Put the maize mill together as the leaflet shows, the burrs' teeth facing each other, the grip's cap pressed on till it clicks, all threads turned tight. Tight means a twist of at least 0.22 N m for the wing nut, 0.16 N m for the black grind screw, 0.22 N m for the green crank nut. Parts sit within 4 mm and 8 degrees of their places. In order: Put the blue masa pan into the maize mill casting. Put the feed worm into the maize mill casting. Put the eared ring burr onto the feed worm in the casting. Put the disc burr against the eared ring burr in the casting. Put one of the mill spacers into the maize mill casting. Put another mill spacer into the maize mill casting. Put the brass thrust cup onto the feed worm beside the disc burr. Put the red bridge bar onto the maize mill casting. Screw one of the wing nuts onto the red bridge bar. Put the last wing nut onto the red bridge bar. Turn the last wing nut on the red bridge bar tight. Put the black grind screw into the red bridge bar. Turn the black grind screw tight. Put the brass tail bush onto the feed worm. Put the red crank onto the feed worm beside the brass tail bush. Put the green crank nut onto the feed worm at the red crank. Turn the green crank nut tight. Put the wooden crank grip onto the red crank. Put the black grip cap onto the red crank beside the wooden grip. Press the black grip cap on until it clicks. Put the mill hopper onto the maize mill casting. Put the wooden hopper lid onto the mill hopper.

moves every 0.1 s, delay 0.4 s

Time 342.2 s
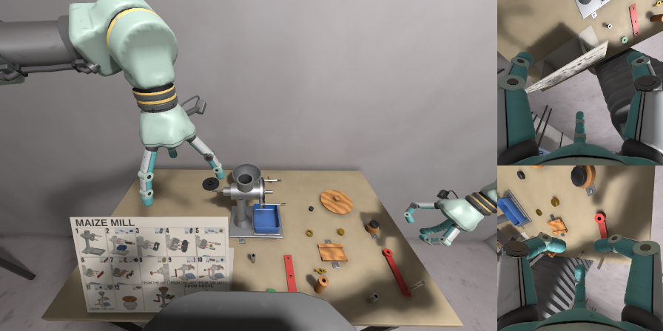C540 R634632326450587503552532420046t500469632i526515633m473515632e640567260 L464566323500600500600500499142t500582647i571459647m429459647e398512300

R560503478500495479500
R559503478500495479500
R550502481500496482500
R538501485500497486500
R522500491499498491500
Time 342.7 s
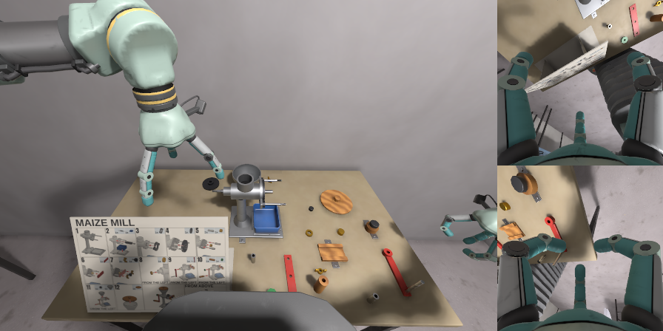C540 R661634317478598501564515425046t500469632i526515633m473515632e642563255 L464566323500600500600500499142t500582647i571459647m429459647e398512300

R510499495
hold
hold
hold
hold
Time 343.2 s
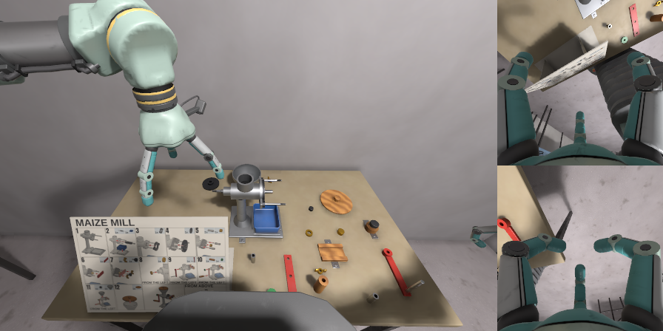C540 R680636311500600500570500428046t500469632i526515633m473515632e643562252 L464566323500600500600500499142t500582647i571459647m429459647e398512300

hold
R498498499
R497498499
hold
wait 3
B499501507
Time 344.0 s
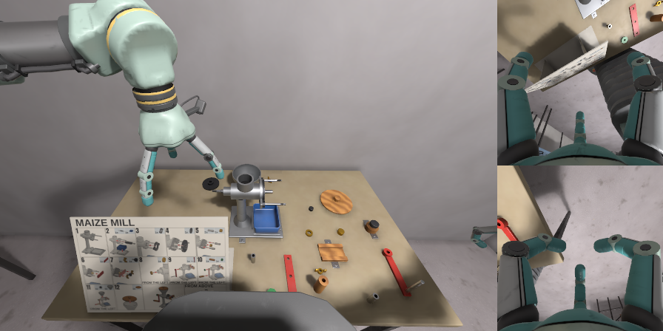C540 R680635311500600500570500429046t500469632i526515633m473515632e643562252 L464566323500600500600500499142t500582647i571459647m429459647e398512300

B496502518
B493504532
B491505544
B489507556
B487508565
B485508572
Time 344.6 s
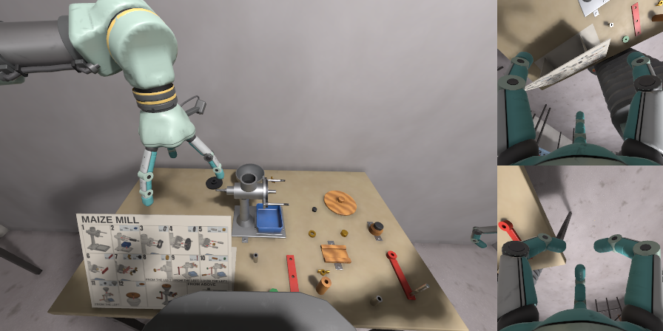C540 R679636311500600500570500429046t500469632i526515633m473515632e643562250 L464566323500600500600500499142t500582647i571459647m429459647e398512301

B484508577
B484509580
B484509579
B485509576
B486508572
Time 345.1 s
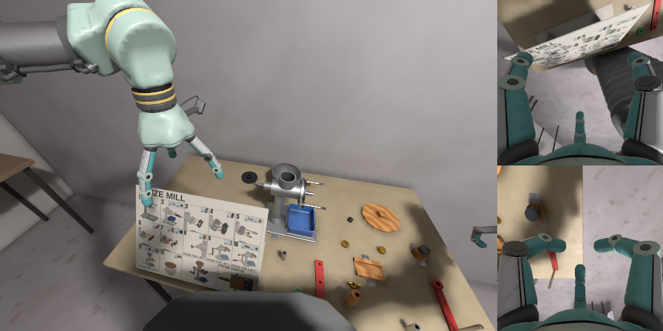C540 R680635311500600500570500429046t500469632i526515633m473515632e644562248 L464566323500600500600500499142t500582647i571459647m429459647e400512303

B487507565
B489506555
B491505543
B494504531
B496502518
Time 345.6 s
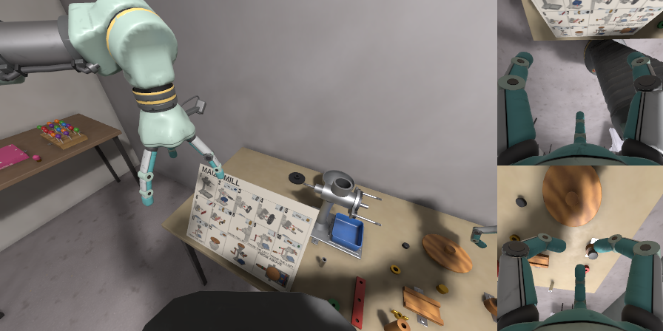C540 R680635311500600500570500429046t500469632i526515633m473515632e644562249 L465566323500600500600500499142t500582647i571459647m429459647e401512303

B499501509
B502499511
B504497522
B505495536
B507495549
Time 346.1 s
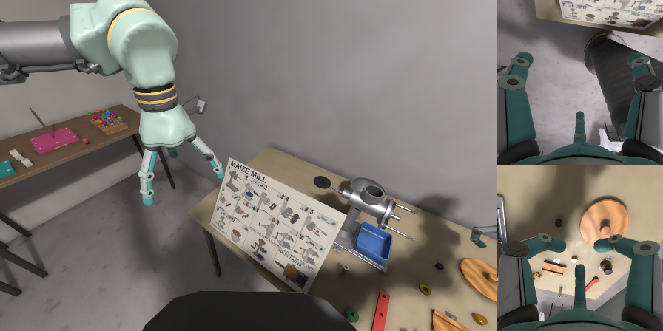C540 R680635311500600500570499429046t500469632i526515633m473515632e643562253 L465566323500600500600500499142t500582647i571459647m429459647e399512301

B509494560
B511493568
B511492574
B512492578
B512492580
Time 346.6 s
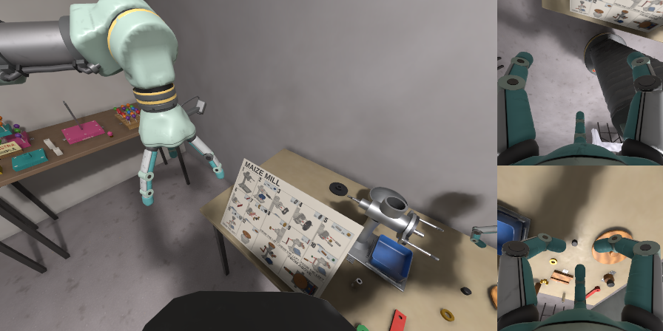C540 R680636311500600500570500429046t500469632i526515633m473515632e643562249 L464566323500600500600500499142t500582647i571459647m429459647e399512302

B512492578
B511492575
B510493569
R499498498501500500500 B509494562
B508495552
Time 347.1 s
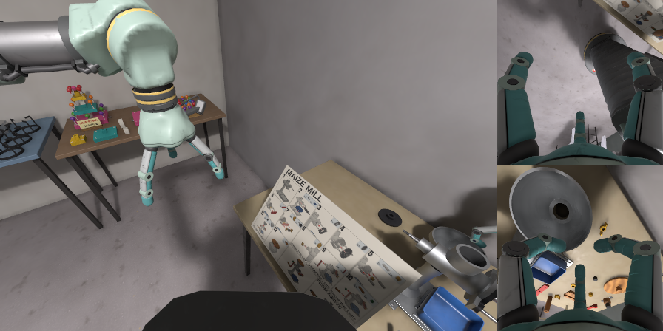C540 R680636311500600500570500429046t500469632i526515633m473515632e643562247 L464566323500600500600500499142t500582647i571459647m429459647e399512302

B506496540
B504497527
B502498513
hold
hold
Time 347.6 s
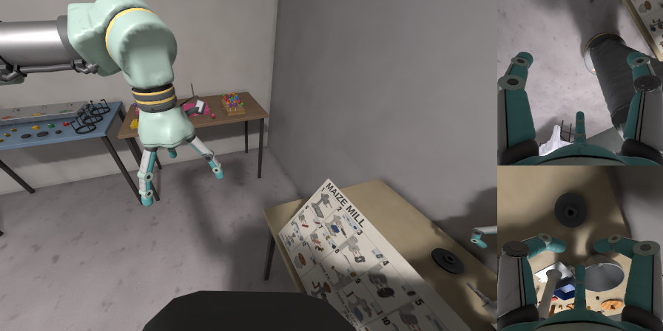C540 R680635311500600500570500429046t500469632i526515633m473515632e643562249 L464566323500600500600500499142t500582647i571459647m429459647e399512301

hold
R498498500
hold
hold
hold
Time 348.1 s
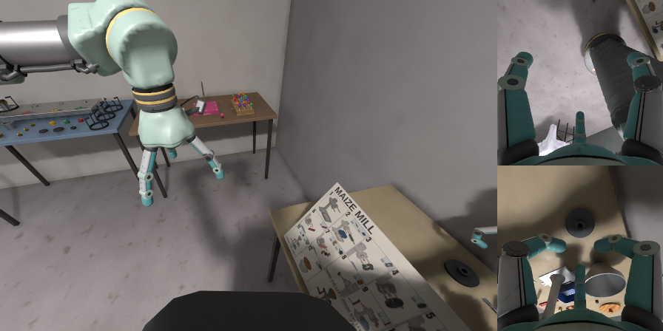C540 R680636311500600500570500429046t500469632i526515633m473515632e643562252 L464566323500600500600500499142t500582647i571459647m429459647e398512300

hold
R499509498
R499520498
R498536498
R499544497
R499543498
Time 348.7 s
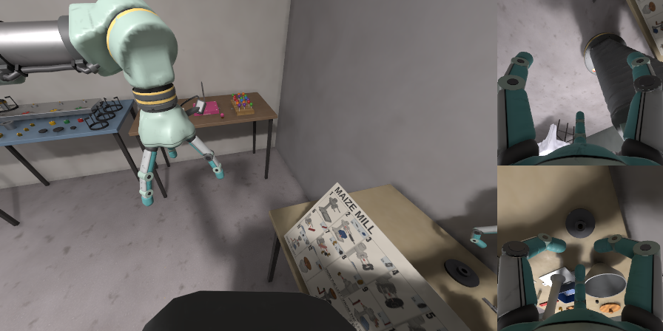C540 R680636311500600500570500429046t500469632i526515633m473515632e643562252 L464566323500600500600500499142t500582647i571459647m429459647e398512300

R499533497
R499519498
hold
hold
hold
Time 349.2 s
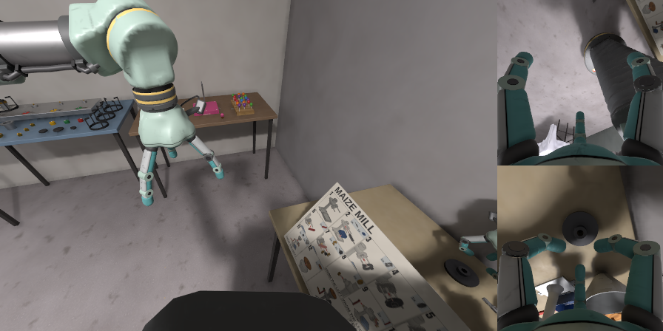C540 R680650311500600500570500429046t500469632i526515633m473515632e641568255 L464566323500600500600500499142t500582647i571459647m429459647e398512300

hold
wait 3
R498509499
R498520499499500500500
R498530499
R498531499
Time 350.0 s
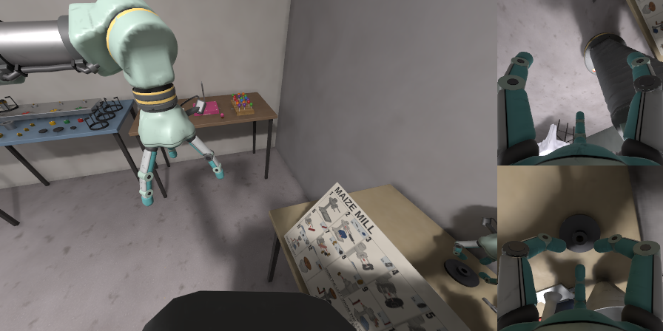C540 R680655311500600500570500429046t500469632i526515633m473515632e640571257 L464566323500600500600500499142t500582647i571459647m429459647e398512300

R499525498
R499517498
R499508498
hold
R498499499
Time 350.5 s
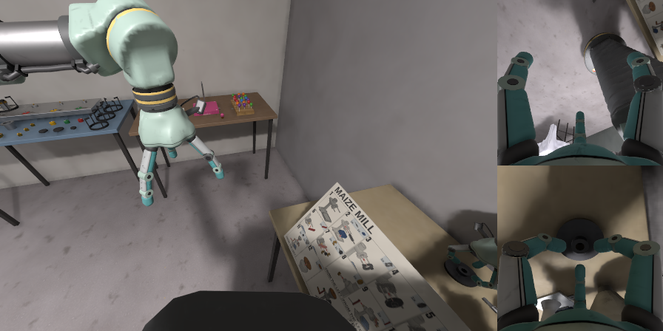C540 R680664311500600499570500429046t500469632i526515633m473515632e638577261 L464566323500600500600500499142t500582647i571459647m429459647e398512300

hold
hold
Rt500504500i496498500m504498500
hold
Ri496498500m504498500
Rt500505500i496498500m504498500
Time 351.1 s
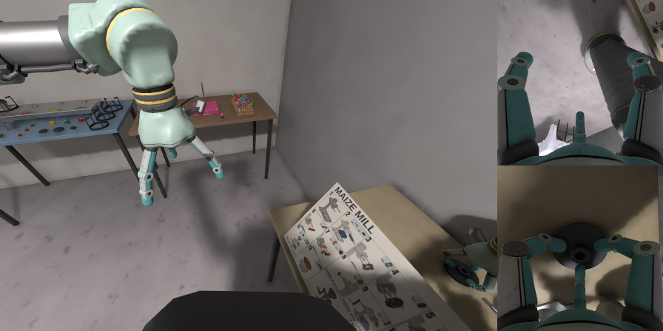C540 R680669310500600499570500429046t500469632i526515632m473515632e636580264 L464566323500600500600500499142t500582647i571459647m429459647e398512300

Ri496498500m504498500
Rt500504500i496498500m504498500
Rt500503500i496497500m504497500
Rt500503500i496497500m504497500
Rt500503500i499499500m504497500
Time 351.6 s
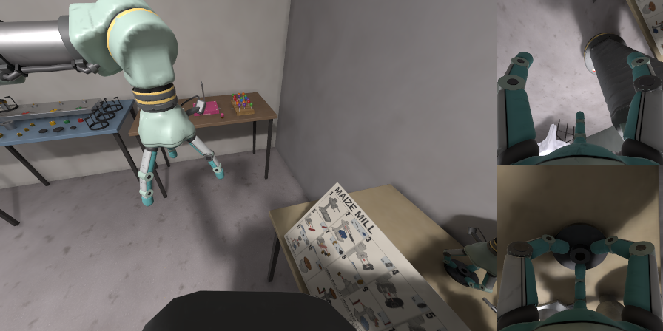C540 R680669311500600499570500429035t500475632i522513632m478513632e636580264 L464566323500600500600500499142t500582647i571459647m429459647e398512300

Rt500503500i501500500m499500500
Rt500501499i496498498m504498498
Rt500507495i488493492m511494492
Rt500511492i481489486m518490486
Rt500512492i481489486m518489486
Ri482490487m518490487
hold
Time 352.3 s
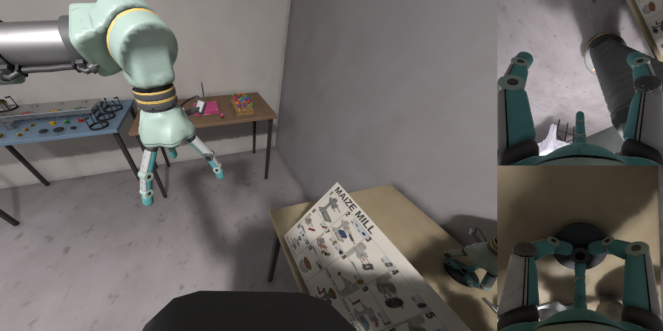C540 R680669311500600499570500429026t500479632i519511632m482510633e636580264 L464566323500600500600500499142t500582647i571459647m429459647e398512300

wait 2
R499485499
R499472499
R499453499
R498441498
R498433498
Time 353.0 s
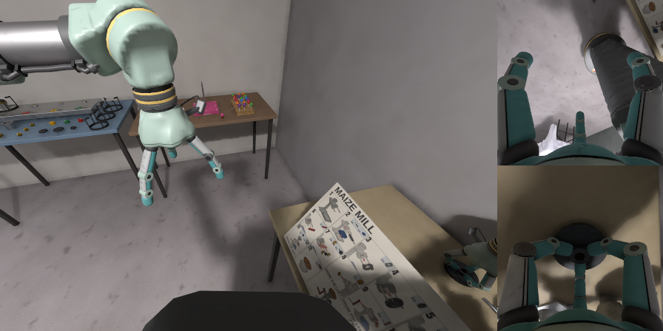C540 R680669310500600499570500429023t500480631i517510632m483510632e636580264 L464566323500600500600500499142t500582647i571459647m429459647e398512300

R498434498
R498444499
R498457500
R499474500
hold
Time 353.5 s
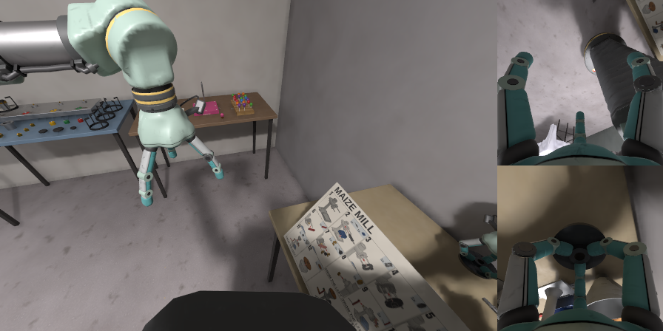C540 R680649311500600499570499429023t500480632i517510632m483510632e641569256 L464566323500600500600500499142t500582647i571459647m429459647e397512300

hold
hold
R498497498 B500500499
B497500492
B493501480
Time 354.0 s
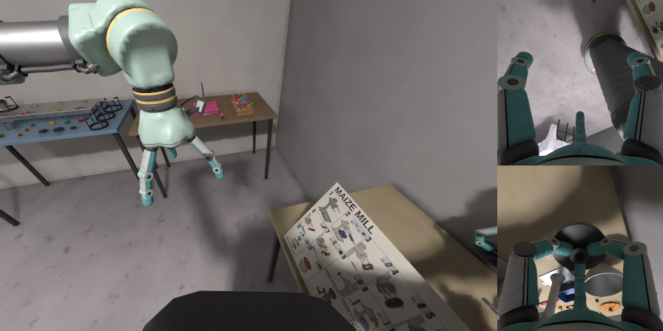C540 R680636311500600499570500429023t500480632i517510632m483510632e643562252 L464566323500600500600500499142t500582647i571459647m429459647e398512300

B488502465
B483503451
B479504439
B476504430
B474505425
B473505424
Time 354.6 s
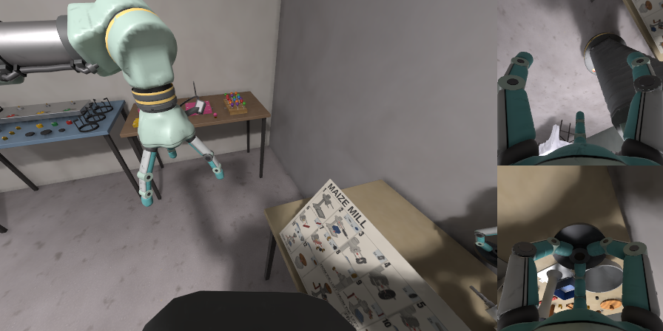C540 R680636310500600499570499429023t500480632i517510632m483510632e643562250 L464566322500600500600500499142t500582647i571459647m429459647e398512298

B474505425
B476504429
B479504437
B482503448
B487502461
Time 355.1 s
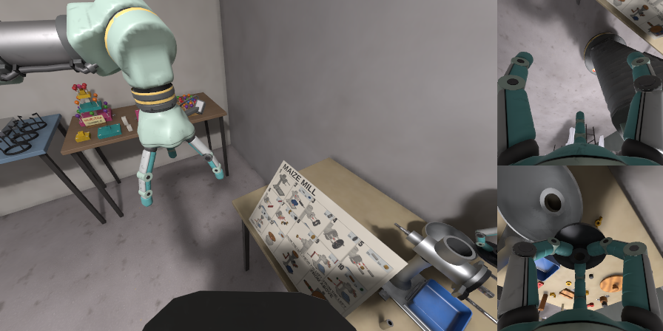C540 R679636310500600499570500429023t500480632i517510632m483510632e642562252 L464565323500600500600500499142t500582647i571459647m429459647e397512299

B492501475
B497500488
B499498490
B500493479
B500488463
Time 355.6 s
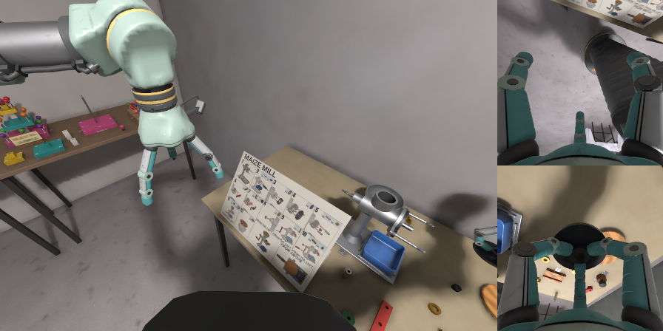C540 R679636311500600500570500429023t500480632i517510632m483510632e642562253 L464566324500600500600500499142t500582647i571459647m429459647e397512301

B499484449
B499480438
B498477430
B498476425
B498476424
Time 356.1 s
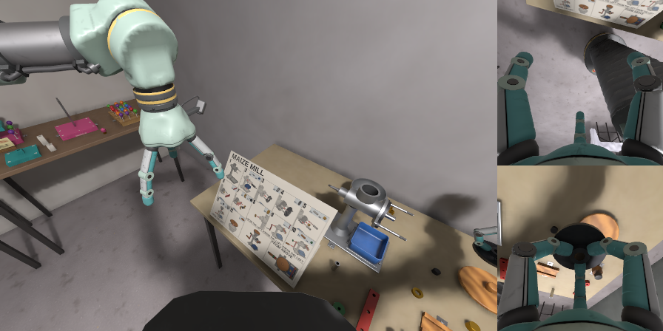C540 R680635311500600499570499429023t500480632i517510632m483510632e645562251 L465566323500600500600500499142t500582647i571459647m429459647e400512299

B499477426
B499478432
B499481440
B499485451
B499489464
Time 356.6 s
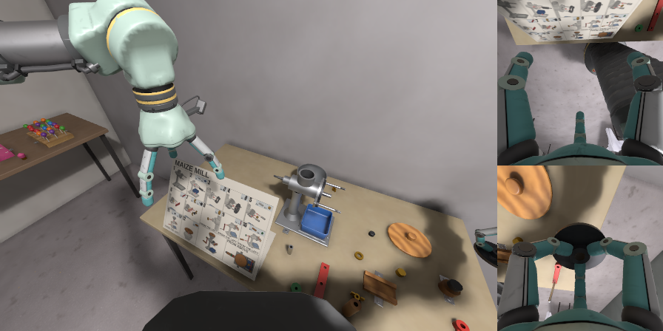C540 R680636310500600499570500429023t500480632i517510632m483510632e642562251 L464566323500600500600500499142t500582647i571459647m429459647e397512299

B500493480
hold
hold
hold
hold
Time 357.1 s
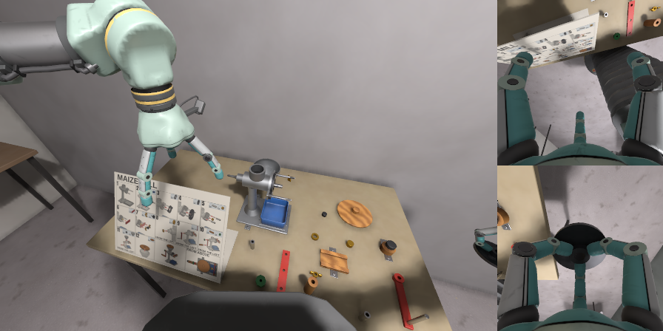C540 R679636311500600499570500429023t500480632i517510632m483510632e642562251 L464566323499600500600501499142t500582647i571459647m429459647e396512299

hold
hold
hold
hold
hold
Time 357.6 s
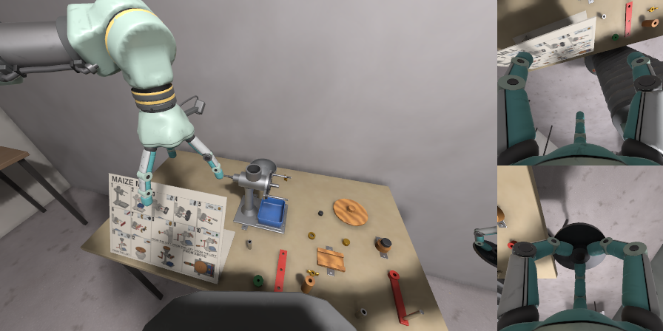C540 R680635311500600499570499429023t500480632i517510632m483510632e643562252 L464566323500600500600500499142t500582647i571459647m429459647e398512299

hold
hold
hold
R486496503501499504500
R472495509503497509500
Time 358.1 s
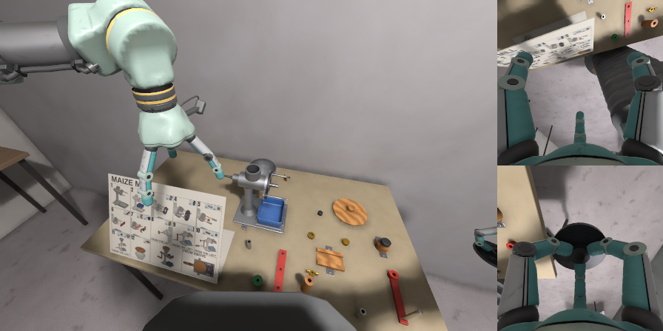C540 R679636311500600499570500429023t500480632i517510632m483510632e643562252 L464566323500600500600500499142t500582647i571459647m429459647e397512300

R454493516505495514500
R444492520506493518500
R437491523507493520500
R436491524508493521500
R436491523508493521500
